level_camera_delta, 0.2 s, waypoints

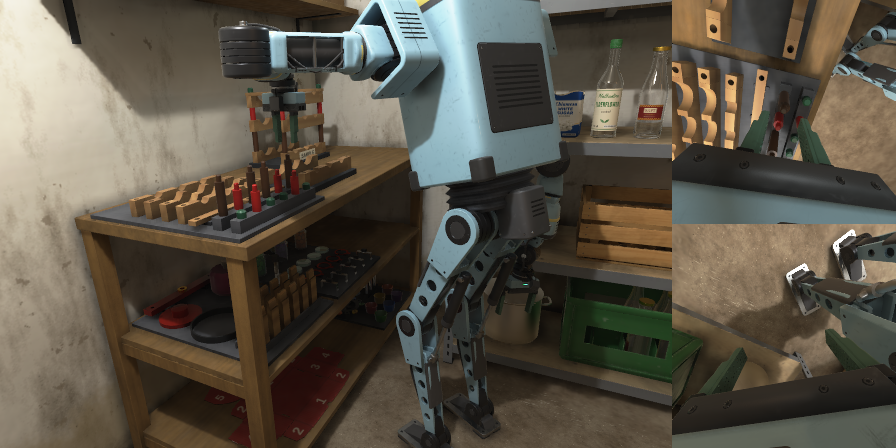R 574 775 1311, -15 99 -3, -95 -15 -28, 110. L -144 149 1211, -1 100 0, 88 1 -47, 41. Base. Camera 1172, -1 32 95, 100 4 0

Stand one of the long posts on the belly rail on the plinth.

R500500500 L499515500500500500500 B500500500
